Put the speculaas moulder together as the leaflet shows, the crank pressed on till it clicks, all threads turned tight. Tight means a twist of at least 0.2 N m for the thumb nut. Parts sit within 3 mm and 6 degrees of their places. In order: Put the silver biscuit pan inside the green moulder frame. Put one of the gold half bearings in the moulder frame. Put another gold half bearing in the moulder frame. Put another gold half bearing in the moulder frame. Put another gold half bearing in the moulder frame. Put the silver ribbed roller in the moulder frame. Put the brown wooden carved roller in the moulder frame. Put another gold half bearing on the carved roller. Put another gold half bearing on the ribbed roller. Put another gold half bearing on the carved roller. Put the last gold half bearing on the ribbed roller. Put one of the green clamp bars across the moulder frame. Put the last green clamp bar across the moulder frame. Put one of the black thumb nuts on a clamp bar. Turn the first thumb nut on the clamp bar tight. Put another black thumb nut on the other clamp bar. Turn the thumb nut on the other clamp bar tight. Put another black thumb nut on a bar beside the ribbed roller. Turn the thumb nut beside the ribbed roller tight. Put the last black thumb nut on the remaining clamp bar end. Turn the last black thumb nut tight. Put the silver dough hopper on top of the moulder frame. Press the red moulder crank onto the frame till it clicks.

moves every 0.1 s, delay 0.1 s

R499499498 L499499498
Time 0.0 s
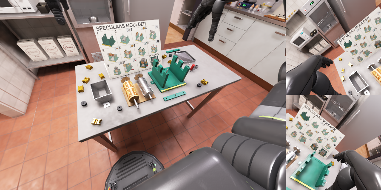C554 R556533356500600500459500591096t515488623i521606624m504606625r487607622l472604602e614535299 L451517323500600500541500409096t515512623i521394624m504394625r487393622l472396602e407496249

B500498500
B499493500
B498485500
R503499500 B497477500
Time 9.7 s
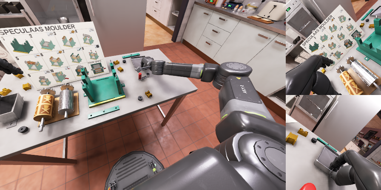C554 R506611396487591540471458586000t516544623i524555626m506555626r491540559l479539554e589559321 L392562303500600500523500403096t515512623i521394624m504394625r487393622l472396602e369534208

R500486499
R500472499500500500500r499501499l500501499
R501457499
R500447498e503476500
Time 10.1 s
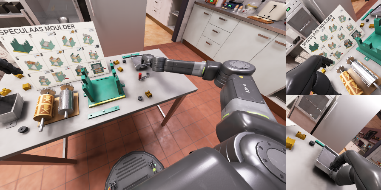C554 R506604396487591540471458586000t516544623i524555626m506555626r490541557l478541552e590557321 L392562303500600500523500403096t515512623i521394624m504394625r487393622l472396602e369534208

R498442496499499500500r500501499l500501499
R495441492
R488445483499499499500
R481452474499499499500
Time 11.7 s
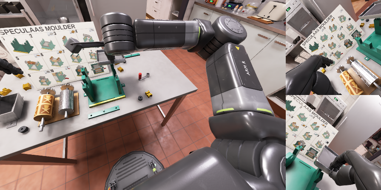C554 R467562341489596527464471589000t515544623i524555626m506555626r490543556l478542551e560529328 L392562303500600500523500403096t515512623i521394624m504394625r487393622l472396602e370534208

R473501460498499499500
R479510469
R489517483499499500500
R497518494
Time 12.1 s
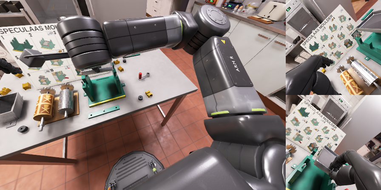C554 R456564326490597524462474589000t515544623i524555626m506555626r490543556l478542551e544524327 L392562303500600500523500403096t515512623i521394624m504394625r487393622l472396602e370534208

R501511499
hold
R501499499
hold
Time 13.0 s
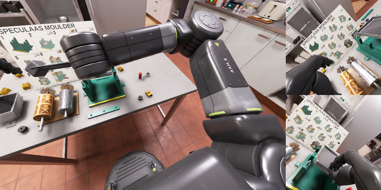C554 R456568325490597523462475589000t515544623i524555626m506555626r490543556l478542551e541527327 L392562303500600500523500403096t515512623i521394624m504394625r487393622l472396602e370534208

hold
hold
R502503499504500501500
R502508498508499503500
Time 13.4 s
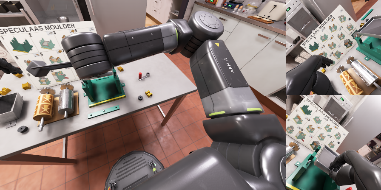C554 R456568325490597523462475589000t515544623i524555626m506555626r490543556l478542551e542528328 L392562303500600500523500403096t515512623i521394624m504394625r487393622l472396602e370534208

R503515497511498504500
R503519497512498505500e497509502
R503526497510498504500e495512502
R502532497506499503500e492517502
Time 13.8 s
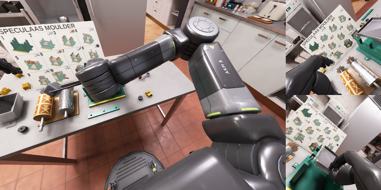C554 R456575325484592537462460583000t515544623i524555626m506555626r490543556l478542551e541531328 L392562303500600500523500403096t515512623i521394624m504394625r487393622l472396602e370534208

R502537498503500501500e493523504
R501539500e494524504
R501539500e494523503
R501536499e493521501
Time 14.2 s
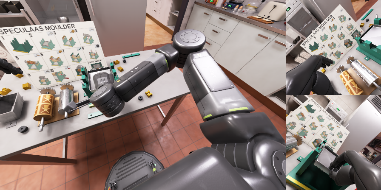C554 R457591325483590540462457582000t515544623i524555626m506555626r490543556l478542551e538539329 L392562303500600500523500403096t515512623i521394624m504394625r487393622l472396602e370534208

R502530498e495518501
R502522499t505540474i494473485m498474482e496514500
R501511500
hold
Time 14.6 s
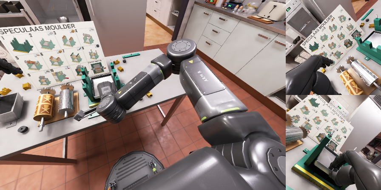C554 R457602325483590540462457582000t515544623i524555626m506555626r490543556l478542551e536546330 L392562303500600500523500403096t515512623i521394624m504394625r487393622l472396602e370534208

hold
hold
hold
hold
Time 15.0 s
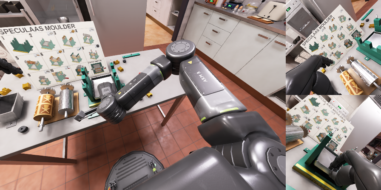C554 R457603325483590540462457582000t515544623i524555626m506555626r490543556l478542551e536547330 L392562303500600500523500403096t515512623i521394624m504394625r487393622l472396602e370534208

R501498499
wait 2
R501499499
R501501500
R501503500
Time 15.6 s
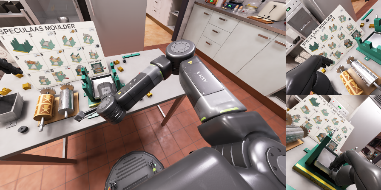C554 R457603325483590540462457582000t515544623i524555626m506555626r490543556l478542551e536547330 L392562303500600500523500403096t515512623i521394624m504394625r487393622l472396602e370534208

R501504500
R501504500
R501503500
R501503499
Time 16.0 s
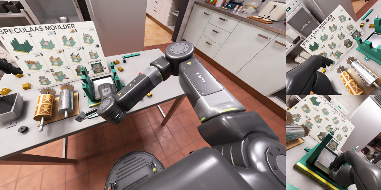C554 R456605325483590540462457582000t515544623i524555626m506555626r490543556l478542551e535548330 L392562303500600500523500403096t515512623i521394624m504394625r487393622l472396602e370534208

R501503499
R501503499
R501502500
R501501500
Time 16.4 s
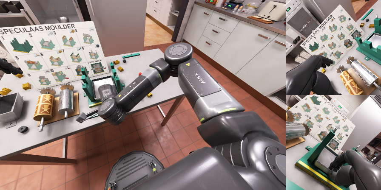C554 R456606325483590540462457582000t515544623i524555626m506555626r490543556l478542551e535549330 L392562303500600500523500403096t515512623i521394624m504394625r487393622l472396602e370534208

hold
hold
R502499498
R503498496t505539475
R503498495
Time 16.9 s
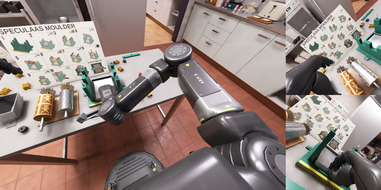C554 R456607325483590540462456582000t515544623i524555626m506555626r490543556l478542551e535550330 L392562303500600500523500403096t515512623i521394624m504394625r487393622l472396602e370534208

R503499495
R502499496500500500500
hold
hold
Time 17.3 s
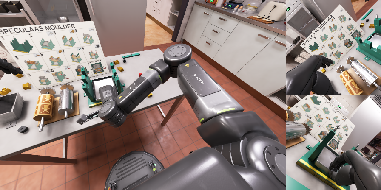C554 R457607324483590540462456582000t515544623i524555626m506555626r490543556l478542551e535550329 L392562303500600500523500403096t515512623i521394624m504394625r487393622l472396602e370534208

R501498499
hold
hold
hold
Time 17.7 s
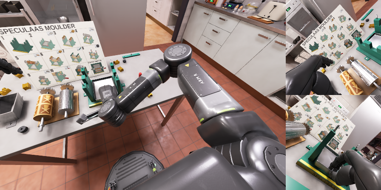C554 R457607324483590540462457582000t515544623i524555626m506555626r490543556l478542551e535550329 L392562303500600500523500403096t515512623i521394624m504394625r487393622l472396602e370534208

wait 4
R501498499t504537478i494475486m498475483
R501499499t501519492i497487495m499487493
Rt500500499i499500500m501500500
Rt500499500i500501500m500501500
Rt500499500i500501500m499501500
Rt500498499i500501499m499501499
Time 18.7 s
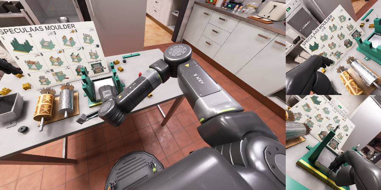C554 R457607324483590540462457582000t515542623i524557626m507557626r490543556l478542551e535550330 L392562303500600500523500403096t515512623i521394624m504394625r487393622l472396602e370534208

Rt500497499i500502499m500502499
Rt500489500i500507499m500507499r500499504l500500502
Rt500487501i500508499l501498505
Rt500489502i500504500m500503500r500497504l501497504
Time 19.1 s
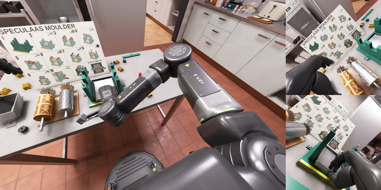C554 R457607324483590540462457582012t515536623i524562625m506562625r490542558l478542552e535550330 L392562303500600500523500403096t515512623i521394624m504394625r487393622l472396602e370534208

Rt500497501i500499500m500499500r500499505l501498504
Rt500500501r500499505l500500503
R502500499i500498500r500501503l500500503
R502499499499500500500t500500501r500500502
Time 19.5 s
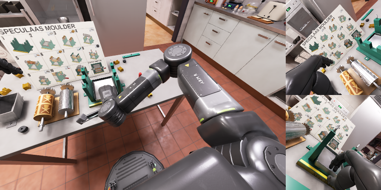C554 R457607324483590540462457582017t515531624i524563625m506562625r490540564l479540557e535550330 L392562303500600500523500403096t515512623i521394624m504394625r487393622l472396602e370534208

R501498499
Rl500500501
hold
hold
R500496503
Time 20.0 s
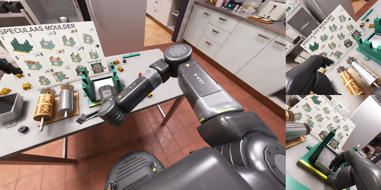C554 R457607324483591539462457582016t515531625i524562625m506562625r490540566l478539559e535550330 L392562303500600500523500403096t515512623i521394624m504394625r487393622l472396602e370534208

R498494506
R497494508
R498497507
R499498504
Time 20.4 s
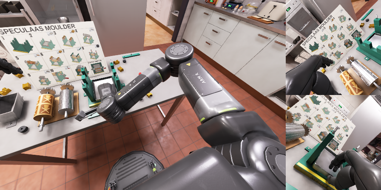C554 R456605326483591539462458582017t515531625i524562625m506562625r490540566l478539559e536549330 L392562303500600500523500403096t515512623i521394624m504394625r487393622l472396602e370534208

hold
R502496497
R503495495
R503495496
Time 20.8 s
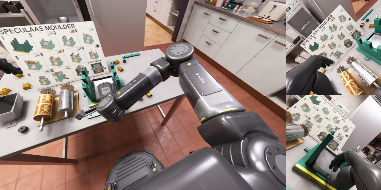C554 R456605326483590539462457582017t515531625i524562625m506562625r490540566l478539559e536549330 L392562303500600500523500403096t515512623i521394624m504394625r487393622l472396602e370534208

hold
hold
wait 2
R501491499
R501483499e501488500
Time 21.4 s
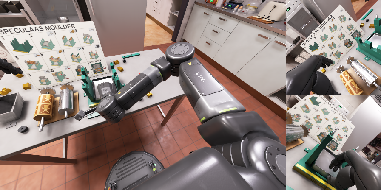C554 R456604326483590539462457582017t515531625i524562625m506562625r490540566l478539559e536549330 L392562303500600500523500403096t515512623i521394624m504394625r487393622l472396602e370534208

R501480499e502485500
R501483499
R501489500
hold
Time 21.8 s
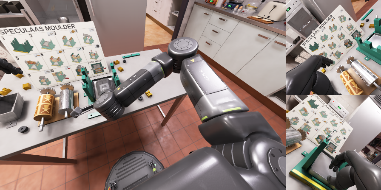C554 R456598325483590539462457582017t515531625i524562625m506562625r490540566l478539559e537544330 L392562303500600500523500403096t515512623i521394624m504394625r487393622l472396602e370534208

hold
hold
hold
Rt500496501i500506502m500497498
Rt499483502i498520503m499486485
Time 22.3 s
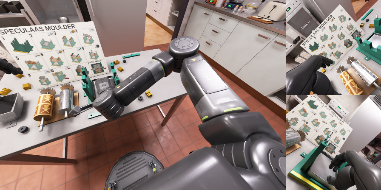C554 R456597326483590539462457582017t515531625i524563625m506562625r490540566l478539559e537544330 L392562303500600500523500403096t515512623i521394624m504394625r487393622l472396602e370534208

Rt500468501i496533501m499480467
Rt500464498i493534497m500488460
Rt501474496i494523496m501496468
Ri496510497m501501483
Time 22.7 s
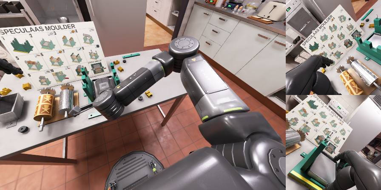C554 R456597326483590539462457582060t515497625i518600626m505543586r490540566l478539559e537544330 L392562303500600500523500403096t515512623i521394624m504394625r487393622l472396602e370534208

hold
hold
R501488499500498500500t499502501i499497501m500500499
R502475499501497500500t499507501i499491501
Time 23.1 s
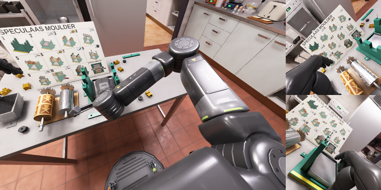C554 R456596326483591539461458582071t515488623i516605624m506544575r490540566l478539559e537544330 L392562303500600500523500403096t515512623i521394624m504394625r487393622l472396602e370534208

R505461500501496500500t500512501i500488501e514475499
R509455501501494499500t500513501i500488500e521471498
R516457502502490498500i500488500e535472498
R523464503503485496500i500487500
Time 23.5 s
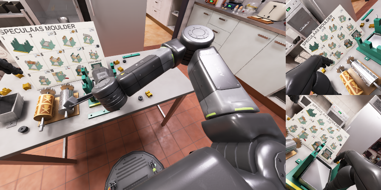C554 R458581326481590539455457578050t515502627i515590625m506544574r490540566l478539559e542535330 L392562303500600500523500403096t515512623i521394624m504394625r487393622l472396602e370534208

R527473505503480493500t500503498i500487500
R529483505503476491500t500508499i500495500
R532489506504474491500t500510500i500496500
R535493506504473491500t500511500
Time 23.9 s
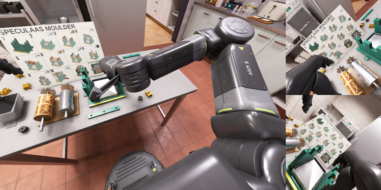C554 R468572328479590538431459560037t515509624i515578625m506544574r490540566l478539559e564529328 L392562303500600500523500403096t515512623i521394624m504394625r487393622l472396602e370534208

R538496506504473491500t501510499i501486498m500500499r500500499l501500499e568503474 Le501500500
R539497506503473491500t500499500i500499500m500499500r500500501l501500500
R537498506503475491500t500501500m500500501
R536497507503475492500m500500501r500500501
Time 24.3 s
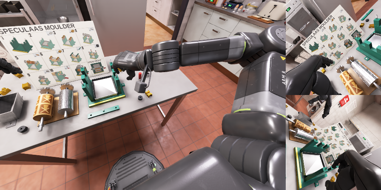C554 R483570330478591535410467528026t515517624i516572625m506543574r490540566l479539559e591530318 L392562303500600500523500403096t515512623i521394624m504394625r487393622l472396602e369534208

R534498507503476492500t500502500
R533498507503477492500
R531500506504476492500
R531502505504474491500
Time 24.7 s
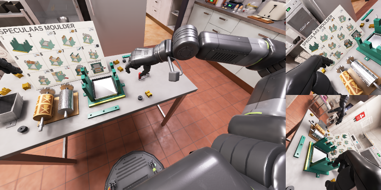C554 R496570333477592532403477496027t515518624i515575625m506543575r490540566l479539559e606533308 L392562303500600500523500403096t515512623i521394624m504394625r487393622l472396602e369534208

R530506504504473490500
R527509503504473490500e503505498
R525516503503476491500e501504500
R523525503502483493500e502506498
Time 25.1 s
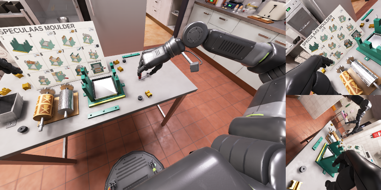C554 R507573336477593529409490460027t515518624i515575625m506543575r490540566l479539559e610538305 L392562303500600500523500403096t515512623i521394624m504394625r487393622l472396602e369534208

R519535503501489494500
R514541501501493496500
R508543500501495497500
R503543499501496497500
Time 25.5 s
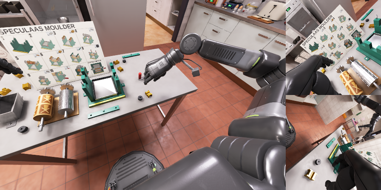C554 R514588337480594527415497447027t515518624i515575625m506543575r490540566l479539559e611541305 L392562303500600500523500403096t515512623i521394624m504394625r487393622l472396602e369534208

R500540499501497497500
R500532499501497498500
R500520499e496501504
R501508499
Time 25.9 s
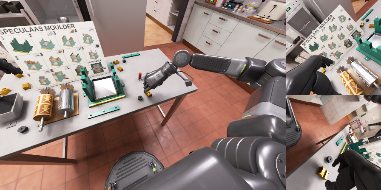C554 R515603337482595527418500443027t515518624i515575625m506543575r490540566l479539559e610545306 L392562303500600500523500403096t515512623i521394624m504394625r487393622l472396602e369534208

R500500499500500500500
hold
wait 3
R500499499
hold
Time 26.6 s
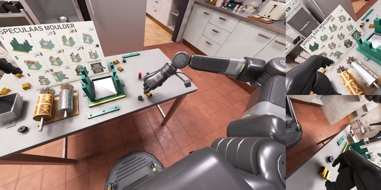C554 R514604337482595527418500443027t515518624i515575625m506543575r490540566l479539559e609544307 L392562303500600500523500403096t515512623i521394624m504394625r487393622l472396602e369534208

hold
R499508500t500504500i500497500m500500499
R499516500t501518497i502483497m500500497r500500498l500500499
R500519500t500505499i500495499m500500499r500500499l500499500
R500515500t499497500i499503500m500500501r499500500
